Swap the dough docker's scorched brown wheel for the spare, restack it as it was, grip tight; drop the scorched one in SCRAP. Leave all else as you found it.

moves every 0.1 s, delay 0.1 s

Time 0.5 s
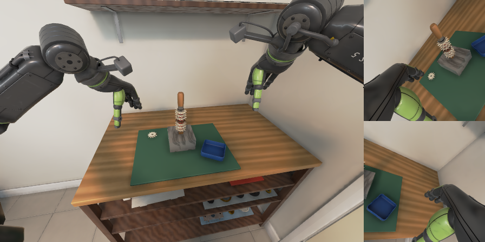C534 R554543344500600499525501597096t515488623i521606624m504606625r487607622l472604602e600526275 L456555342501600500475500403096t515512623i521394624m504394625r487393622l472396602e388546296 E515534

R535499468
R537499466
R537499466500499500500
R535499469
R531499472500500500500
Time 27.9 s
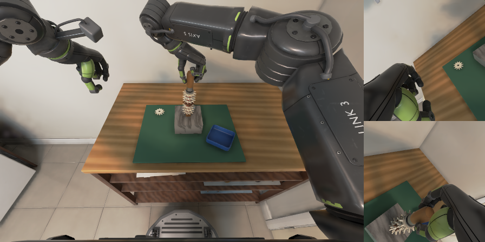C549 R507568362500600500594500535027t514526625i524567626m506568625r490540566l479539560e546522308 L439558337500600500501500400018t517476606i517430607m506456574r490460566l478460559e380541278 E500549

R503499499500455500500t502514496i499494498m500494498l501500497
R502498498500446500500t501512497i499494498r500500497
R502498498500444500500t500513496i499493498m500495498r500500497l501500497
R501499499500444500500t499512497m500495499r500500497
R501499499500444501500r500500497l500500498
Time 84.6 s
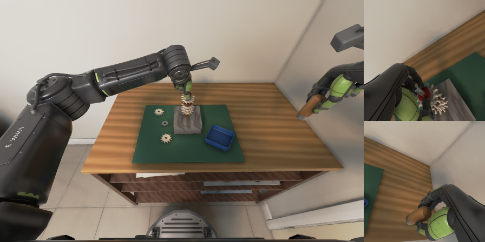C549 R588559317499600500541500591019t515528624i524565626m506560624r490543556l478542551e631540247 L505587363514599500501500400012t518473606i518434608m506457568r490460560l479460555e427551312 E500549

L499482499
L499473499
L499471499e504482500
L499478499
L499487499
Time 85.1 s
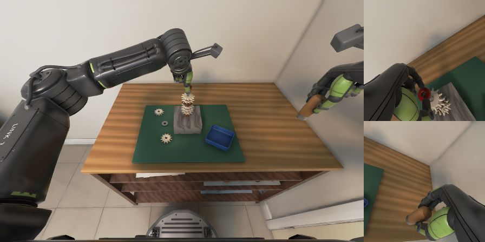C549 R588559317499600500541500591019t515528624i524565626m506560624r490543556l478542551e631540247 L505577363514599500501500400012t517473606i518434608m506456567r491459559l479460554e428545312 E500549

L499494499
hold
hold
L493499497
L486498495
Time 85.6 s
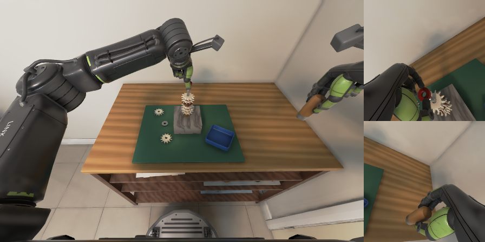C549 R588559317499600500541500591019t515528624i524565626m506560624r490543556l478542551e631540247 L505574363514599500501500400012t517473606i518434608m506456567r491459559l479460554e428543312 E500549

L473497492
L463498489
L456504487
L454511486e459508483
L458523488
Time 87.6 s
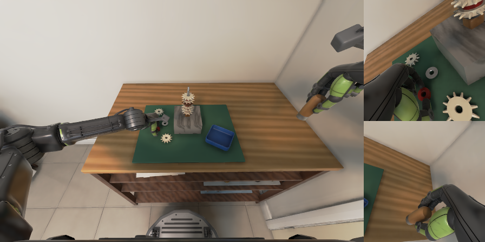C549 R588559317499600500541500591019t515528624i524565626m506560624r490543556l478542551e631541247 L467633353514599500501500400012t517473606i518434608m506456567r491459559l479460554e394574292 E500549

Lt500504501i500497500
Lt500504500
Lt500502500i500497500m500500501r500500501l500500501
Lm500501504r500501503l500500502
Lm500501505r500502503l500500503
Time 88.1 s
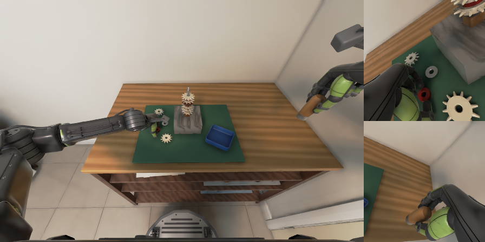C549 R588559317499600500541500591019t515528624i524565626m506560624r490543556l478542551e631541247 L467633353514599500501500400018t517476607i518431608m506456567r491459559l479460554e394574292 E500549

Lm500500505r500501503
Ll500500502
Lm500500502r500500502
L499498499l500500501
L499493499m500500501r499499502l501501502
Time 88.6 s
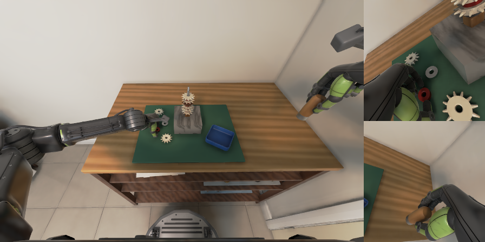C549 R588559317499600500541500591019t515528624i524565626m506560624r490543556l478542551e631541247 L467633353514599500501500400018t517476607i518430608m506457573r491461564l478460558e394574292 E500549

L500486499
L499476499l500501501
L499466500t499505499i499495499
L502455500t498511503i498489503
Rt502522493 L504449501500500501500e502473509
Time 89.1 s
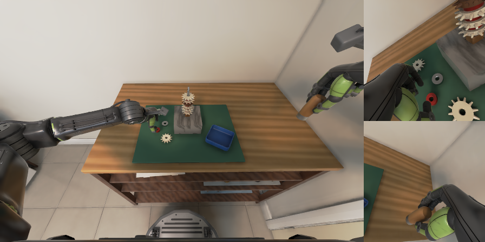C549 R588559317499600500541500591019t515528624i524565626m506560624r490543556l478542551e631541247 L468621353514599500502500400022t517479606i517427608m506456574r490460566l478461560e393570292 E500549

L508447502500500503500t499506503
L511447502500500505500
L514447503500500506500
L516449504500500506500
L523452506500500506500e530470519
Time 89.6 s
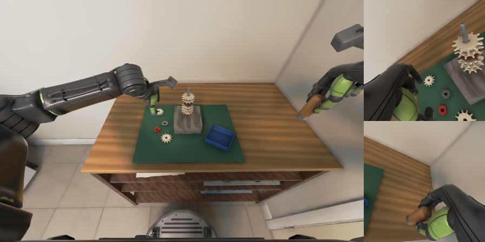C549 R588559317499600500541500591019t514528624i524565626m506560624r490543556l478542551e631541247 L473592354506600501502501400034t515487610i516419611m506456574r490460566l478461560e399556299 E500549

L530457507500500506500e538470520
L538467509e544476519
L544477511
L544486512500500500500
L540494510
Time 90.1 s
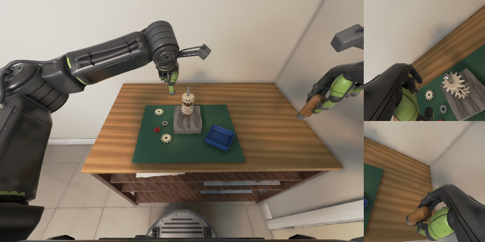C549 R588559317499600500541500591019t514528624i524565626m506560624r490543556l478542551e631541247 L493574360500600500501500400034t515487610i516419611m506456574r490460566l478461560e419542309 E500549

L528499507
L516499504
L507499501
hold
hold
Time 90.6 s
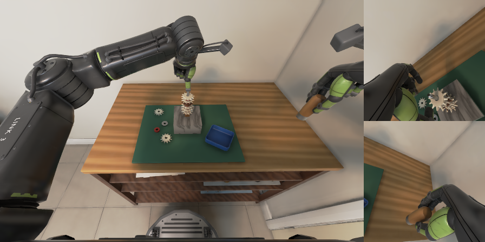C549 R588559317499600500541500591019t514528624i524565626m506560624r490543556l478542551e631540247 L504574363500600500501500400034t515487610i516419611m506456574r490460566l478461560e434541312 E500549

hold
L499504499501503500500
L499511499501506500500
L498519499501510499500
L498525499502513499500e486516499
L499524499502512499500e489514499
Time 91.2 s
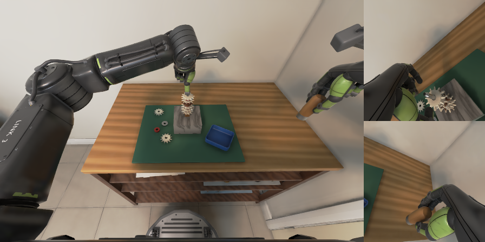C549 R588559317499600500541500591019t514528624i524565626m506560624r490543556l478542551e631540247 L504579363500600501493501400034t515487610i516419611m506456574r490460566l478461560e431545312 E500549

L499518499502508500500e493509499
L499512498501504500500
L499508498t501495496i501506496
L500505499t501494499i500501500
L499503499t500497500i500503500m500500499r500500499l501500499
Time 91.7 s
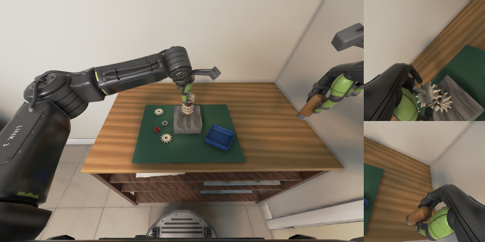C549 R588559317499600500541500591019t514528624i524565626m506560624r490543556l478542551e631540247 L504588363500600503480504402032t516486609i516421610m506456574r490460566l478461560e427549312 E500549

L499501499t500496499i501505498m500500497r500500497l501500497
L499501499t500496499i501507497
Lm500500497r500500497l501500497
Lt500494498i500505498m500500497r500500497
Lm500500497l501499498
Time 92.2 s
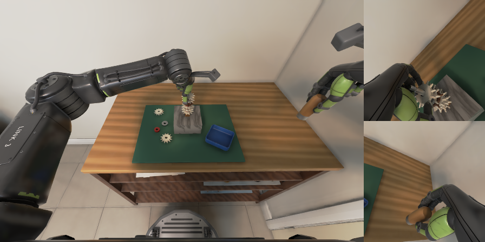C549 R588559317499600500541500591019t514528624i524565626m506560624r490543556l478542551e631540247 L504589363501600503480503402026t516482608i517425608m506456571r490460563l479461557e427550312 E500549

Lt501493498i501507498m500500497r500500497l500500498
L499498499t500494498m500500497l500500498
L499495499t500494498m500500497r500499497l500500498
L499490499
L499481499m500500497r500499498l500499498
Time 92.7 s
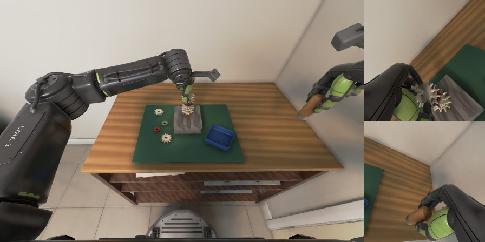C549 R588559317499600500541500591019t514528624i524565626m506560624r490543556l478542551e631540247 L504589363501600503480503402024t517480607i517426607m506456567r490460559l479460553e427550312 E500549

L499474499t500496499i500504499m500500497r500499499
L499471499t500498499i500502499m500499499r500498499l500499500
L499473499t500497499i500503499m500500501r500499501
L499479499m500500502l501500502
L499486499r500500502
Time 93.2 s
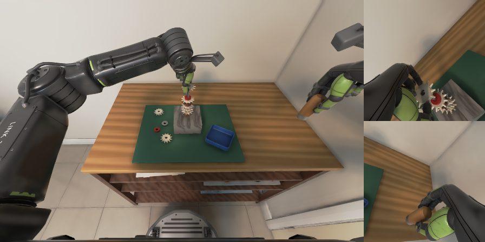C549 R588559317499600500541500591019t514528624i524565626m506560624r490543556l478542551e631540247 L504576363501600503480504402024t516480606i516426607m506455564r490458557l478459552e428544312 E500549

hold
L498497499
hold
hold
L499499493
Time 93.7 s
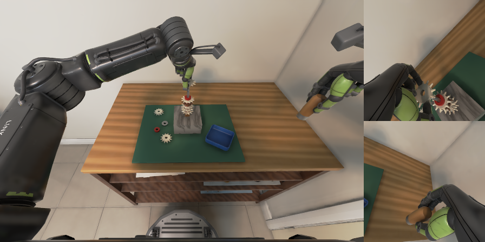C549 R588559317499600500541500591019t514528624i524565626m506560624r490543556l478542551e631540247 L504573363501600503480503402024t516480606i516426607m506456566r490458559l479459554e428542312 E500549

L499498486m500500501
L499497474e493495498
L499497463
L499503454
L499512452t501496499i501504499
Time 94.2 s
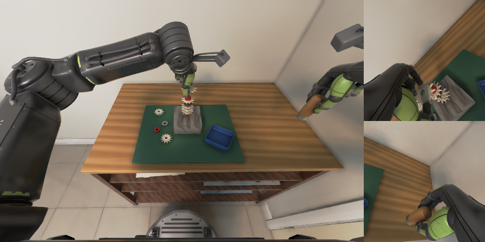C549 R588559317499600500541500591019t514528624i524565626m506560624r490543556l478542551e631540247 L504573350501600504480504402024t516480606i516426607m506456566r490458559l479459554e425541311 E500549

L499525458499497500500i501505499m500500499
L500536467499493500500t501495499i501506499m500500498r499500498l500499499
L500544477500492500500i500505499l500499498e507519503
Re500500500 L500548485500493500500t500497499i500503499r500500499l500500499e506522502
L499549489499494500500m500500501r500500501l500501501e508528501
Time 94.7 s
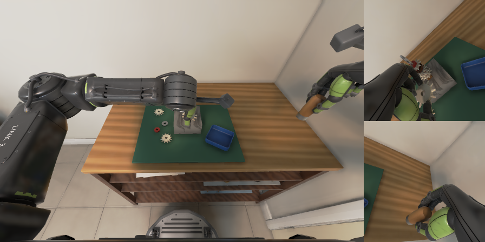C549 R588559317499600500541500591019t514528624i524565626m506560624r490543556l478542551e631541247 L505591333500600504489504401024t517480606i516426608m506456565r490458557l478459552e425549311 E500549

L499550490499494500500e509530500
L499550490500493500500m500500502e509530499
L499549492500494500500e508528498
L499546494500497500500e505525497
L500541497e504523496
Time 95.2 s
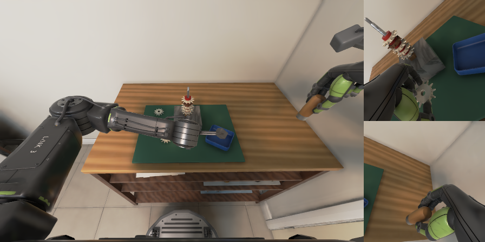C549 R588559317499600500541500591019t514528624i524565626m506560624r490543556l478542551e631540247 L505619328500600503500503400024t517480606i516426608m506456567r490458559l478460553e429564311 E500549

L499531498e502518496
L499520499e501512497
L499513499r500500501e501508498
L499509499501499499500e501505499
Lt500499501i500501501m500501502r500500502l501500502
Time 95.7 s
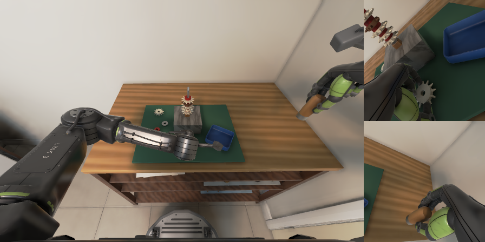C549 R588559317499600500541500591019t514528624i524565626m506560624r490543556l478542551e631540247 L505633328500600503501503400024t517480606i516426608m506456567r490458559l478460553e430573309 E500549

L499499499500500500500t499504503i499497502m500501505r500500503l501502503
L499497499t499507504i499494503m500500506r500502506l501502503
L499496500t499507503i499493503m500500505r500502504l501502503
Lr500501503l500500502
L499498499i500499500
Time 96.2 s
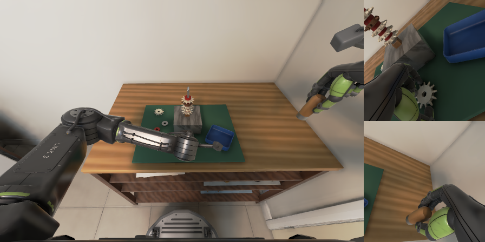C549 R588559317499600500541500591019t514528624i524565626m506560624r490543556l478542551e631540247 L505633328500600503501503400034t516487610i515419611m506456573r490460565l479462558e430573309 E500549

Lr500500501l500499501
hold
L499498499l500500501
L499493499
L499486500
L499476500
L499466500t501495496i501506497
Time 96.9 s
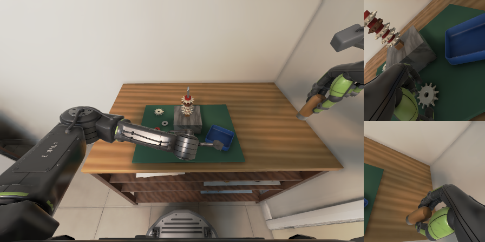C549 R588559317499600500541500591019t514528624i524565626m506560624r490543556l478542551e631540247 L505630328500600503501503400034t515488611i515419611m506457574r490460566l478461559e429571310 E500549

L499456500t502488496i502512497e499476505
L499450502500500499500t501492498i501503499e497470505
L499447505499500497500t500497498i501503498m500500499r500500499l501499499
Rt504522493i497483494 L498447508499500495500t500499499i500503499m500500501r500500501l501500500
L498447510499500495500m500500501r500500501
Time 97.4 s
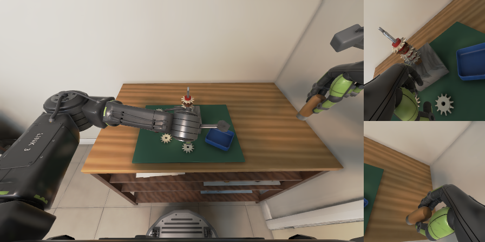C549 R588559317499600500541500591019t514528624i524565626m506560624r490543556l478542551e631541247 L505606330502600503501503400022t517478607i517427608m506457574r490460566l479461559e428559312 E500549

L497448513499500495500t500498500r500500501l500500501e493475500
L498452520498500494500t500499500i500501500m500500499r500500499e493477498
L498457528498500494500t500497499i501504499m500500498r500500498l500499499e495481498
L498467537499500496500t500500499i500501500m500500499r500500499l500500499
L498476544t500499500i500499500m500500501l501500500
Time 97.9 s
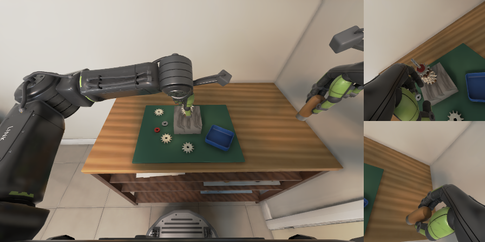C549 R588559317499600500541500591019t515528624i524565626m506560624r490543556l478542551e631541247 L504580339512599500501500400017t517476606i517432607m506457574r490460566l479461559e423547311 E500549

L498487545t500500501r500500501l500500501
L498494541
L498499530
L499500518
L499500507
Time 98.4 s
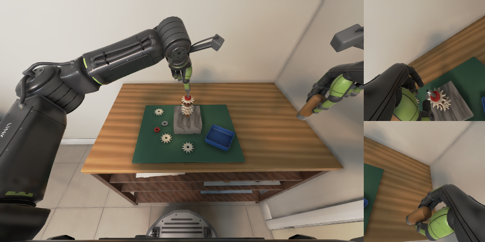C549 R588559317499600500541500591019t515528624i524565626m506560624r490543556l478542551e631540247 L504573361514599499501499400016t517475606i517431607m506457574r490460566l478461560e427545311 E500549

hold
hold
hold
L499506499
L500514499
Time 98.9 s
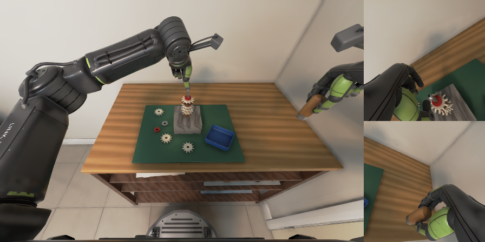C549 R588559317499600500541500591019t515528624i524565626m506560624r490543556l478542551e631541247 L504573363514599500501500400016t517475606i517431607m506457574r490460566l478461560e428545312 E500549

Rt502522493 L500523499e498509500
L500529499
L500528499
L500523499
L500516499
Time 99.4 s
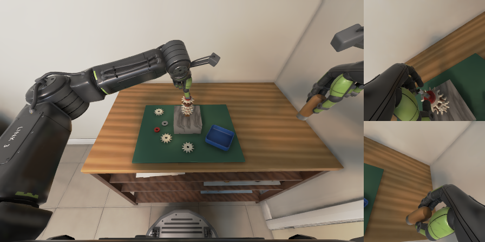C549 R588559317499600500541500591019t515528624i524565626m506560624r490543556l478542551e631540247 L504586363514599500501500400016t517475606i517431607m506457574r490460566l478461560e427551312 E500549

L499510499
L499504499
L499501499
hold
Lt501495500i501505500
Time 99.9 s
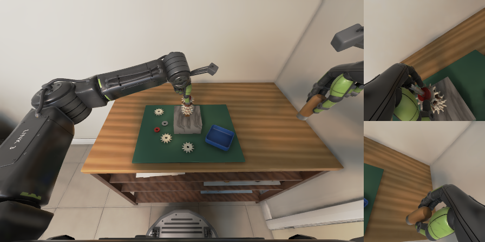C549 R588559317499600500541500591019t515528624i524565626m506560624r490543556l478542551e631540247 L505591364514599500501500400016t517475606i517431607m506457574r490460566l478461560e426554312 E500549

hold
Li500505500
Lt500500499i500501499
Lt500498498i500503498m500500498r500500498l501500498
Lt500495497i501505497m500500497r500500497
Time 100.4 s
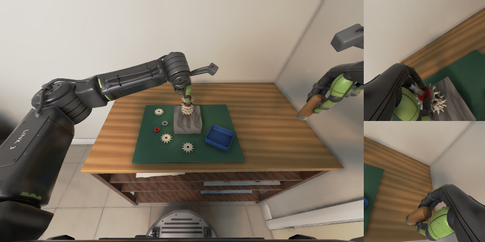C549 R588559317499600500541500591019t515528624i524565626m506560624r490543556l478542551e631540247 L505591364514599500501500400013t517473607i518434608m506457574r490460566l478461560e427554312 E500549

Li501505498m500500497r500500497l501500497
Lt500494498i501507498m500500497r500500497
Lt500496499i501505499m500500497r500500497l501500498
Lt499498500i500503499m500500497r500500497l500500498
Lm500500497l500500498
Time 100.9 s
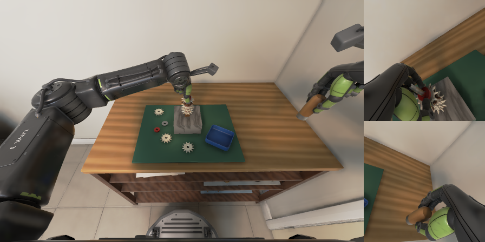C549 R588559317499600500541500591019t515528624i524565626m506560624r490543556l478542551e631540247 L505591364514599500501500400012t518473606i518434608m506456569r490460561l479461556e427554312 E500549

Lt500498499r500499498l500499498
L499498499
L499494499
L499489499
L499480499
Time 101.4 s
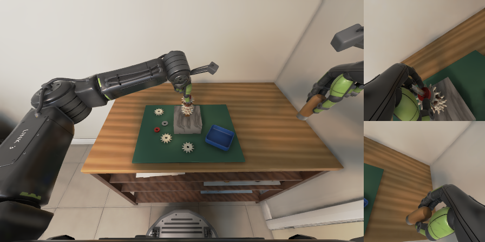C549 R588559317499600500541500591019t515528624i524565626m506560624r490543556l478542551e631540247 L505590364514599500501500400012t517473606i517434608m506456567r490459559l479460553e427554312 E500549

L499473499
L499470499
L498472499e503481500
L498478499e503484500
L499485499e503491500
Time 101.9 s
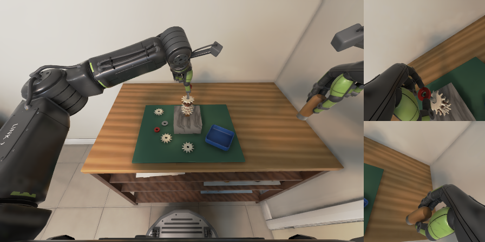C549 R588559317499600500541500591019t515528624i524565626m506560624r490543556l478542551e631540247 L505576363514599500501500400012t518473606i517434608m506456567r490459559l479460553e428546312 E500549

L499492499e504498501
hold
L499499499
hold
L498499499
L493498499
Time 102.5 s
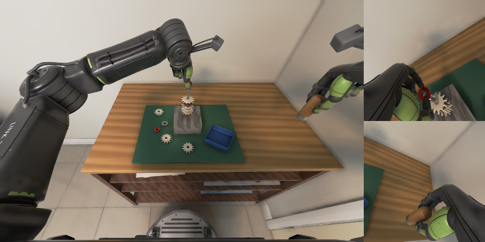C549 R588559317499600500541500591019t515528624i524565626m506560624r490543556l478542551e631541247 L505574363514599500501500400012t518473606i517434608m506456567r490459559l479460553e428545312 E500549

L485498499
L472497498
L460498498
L452503498
L450512498e459508483
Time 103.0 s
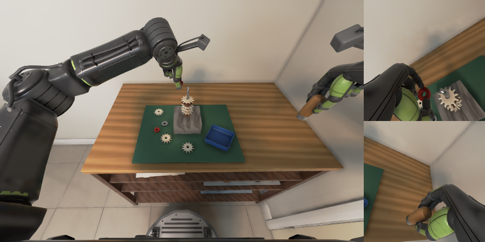C549 R588559317499600500541500591019t515528624i524565626m506560624r490543556l478542551e631541247 L493573363514599500501500400012t518473606i517434608m506456567r490459559l479460553e418546309 E500549

L454523498
L460532498
L469540499
L475546499
L478548498
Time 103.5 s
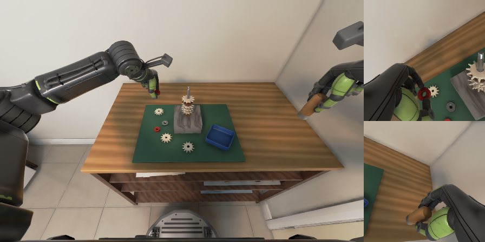C549 R588558317499600500541500591019t515528624i524565626m506560624r490543556l478542551e631540247 L471587363514599500501500400012t518473606i517434608m506456567r490459559l479460553e399554300 E500549

L479548498e485520485
L481548498e488518486
L483549499e491518488
L488548499
L493543499t499498499i501504498r499499500
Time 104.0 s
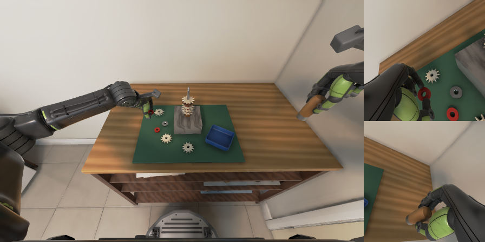C549 R589559317499600500541500591019t515528624i524565626m506560624r490543556l478542551e632541247 L461615363514599500501500400012t518473606i517434608m506456567r490459559l479460553e392566292 E500549

L497532499
L499522498
L499514499
L500510499t499499500i500503499
Lt500499500i500501500
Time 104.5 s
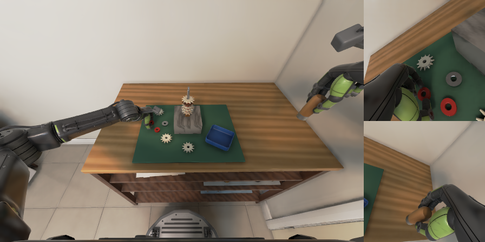C549 R589559317499600500541500591019t515528624i524565626m506560624r490543556l478542551e631541247 L459632363514599500501500400012t517472606i518434608m506456567r490459559l479459553e393574290 E500549

Lt500501500i500499500
Lt500503500i500497500
hold
Lm500500501r500500501l500500501
Lm500500504r500501503
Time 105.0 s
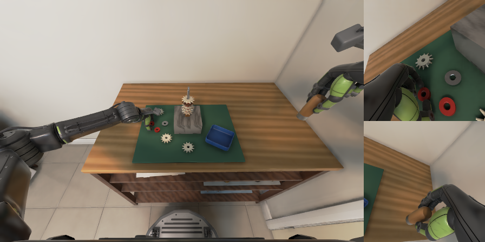C549 R588559317499600500541500591019t515528624i524565626m506560624r490543556l478542551e631541247 L459633363514599500502500400016t517475607i517431608m506456567r490459559l479459554e393575290 E500549

Lm500500505r500502503l500500503
Lm500500505r500502503
Lr500500502
Lm500500502r500500502l500500502
L499498499
L499493499r500500502
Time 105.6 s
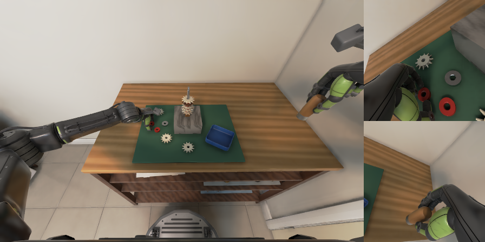C549 R588559317499600500541500591019t515528624i524565626m506560624r490543556l478542551e631541247 L459633363514599500501500400017t517476607i517431608m506457573r490460564l478460557e393575290 E500549

L499486500
L499474500r500499501l501501501
L500463499t500505500i499494500
L503453499500500501500t499511503i498488503e498476506
L508448499t498510503l500501501
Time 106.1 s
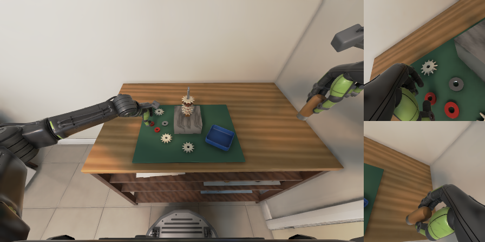C549 R588559317499600500541500591019t515528624i524565626m506560624r490543556l478542551e631541247 L459622363514599501502500400019t517477607i517430608m506457574r490460566l479460559e392571291 E500549

L515446500500500503500
L520447500500500505500
L523448500500500506500
L525450499499500506500e527471521
Re500500500 L530454499499500505500e532470521
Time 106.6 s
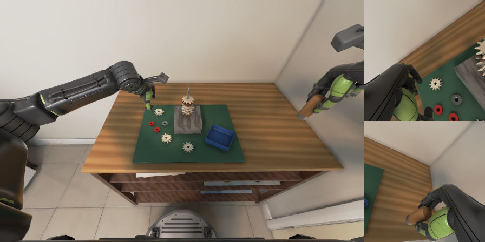C549 R588559317499600500541500591019t515528624i524565626m506560624r490543556l478542551e631541247 L467594363507600501502501400034t515487610i515419611m506457574r490460566l478461560e398557299 E500549

L536459499500500505500
L543468499
L548476500
L548487499500500501500
L544494499
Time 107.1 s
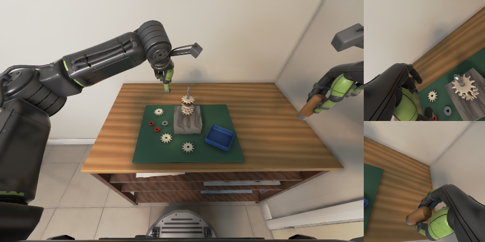C549 R588559317499600500541500591019t515528624i524565626m506560624r490543556l478542551e631540247 L489575363501600500501500400034t515487610i515419611m506457574r490460566l478461560e419544309 E500549

L532498499e529494505
L519499499
L507499499
Rt501522493m501493496
hold
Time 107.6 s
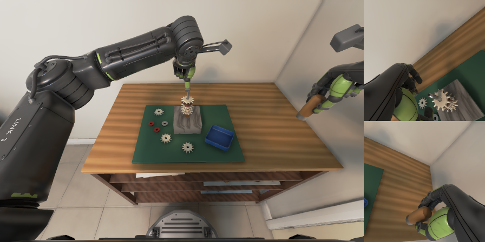C549 R588559317499600500541500591019t515528624i524565626m506560624r490543556l478542551e631540247 L504574363499600500501500400034t515487610i515419611m506457574r490460566l478461560e433542312 E500549

L499499499
L500500499
L500506499501500500500
L499514499501499500500
Rt504522493i497484495m499493497 L499524499502498500500
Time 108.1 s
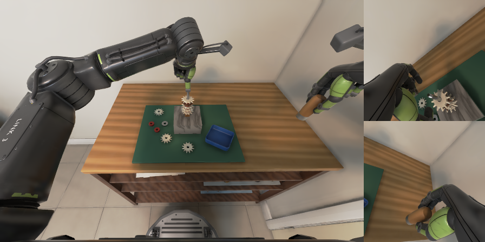C549 R588559317499600500541500591019t513528624i524565625m507561624r490543556l478542551e631540247 L504575363500600500501500400034t515487610i515419611m506457574r490460566l478461560e434543312 E500549

L500530498502497499500
L500530498502497499500
L500525499502498500500
L500517499
L500511498t501495497i501506497
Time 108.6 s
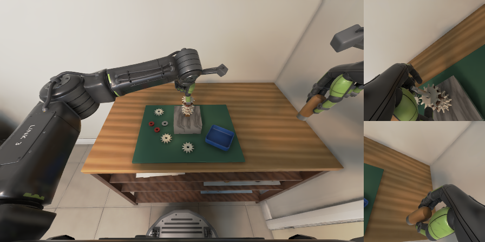C549 R588559317499600500541500591019t513528624i523565626m506561624r490543556l478542551e631540247 L504590363500600503506503400034t515487610i515419611m506457574r490460566l478461560e433551313 E500549

L500506498t501494499i500501500
L500503499t500497499i500503499m500500499r500500499l500499499
L500501499t500496499i500505498m500500497r500500497l501500497
L499501499t500496499i501507497m500500497l501499497
Lm500500497r500500497
